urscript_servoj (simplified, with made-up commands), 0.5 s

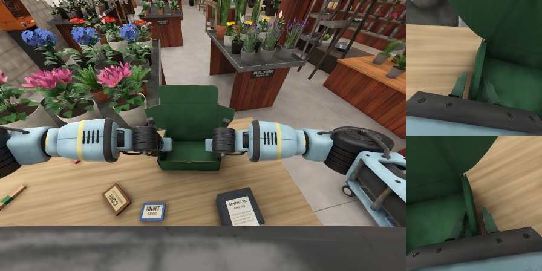R joints 95 24 -95 104 -138 80 -93, 522 -65 42, 48 -2 -88, -2 -100 1, 33. L joints 102 41 -104 112 -135 69 -97, 524 176 45, 48 0 -88, -1 -100 -1, 33. Torso joints 441. Base. Head 0 50. Camera 171 0 549, 64 0 -77, 0 -100 0
right: servoj([1.6510, 0.4141, -1.6594, 1.8118, -2.4075, 1.4019, -1.6168])
right: rq_move(177)
left: servoj([1.7794, 0.7191, -1.8095, 1.9560, -2.3618, 1.2004, -1.6920])
left: rq_move(179)
set_torso([0.441])
set_base([0.000, 0.000, 0.0000])
set_head([0.0010, 0.8713])

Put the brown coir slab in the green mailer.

right: servoj([1.7846, 0.5434, -1.4786, 1.8491, -1.8788, 1.5569, -1.8375])
right: rq_move(146)
left: servoj([1.9595, 0.8303, -1.6903, 1.9308, -1.7735, 1.3803, -2.0114])
left: rq_move(147)
set_base([0.000, 0.000, -0.0002])
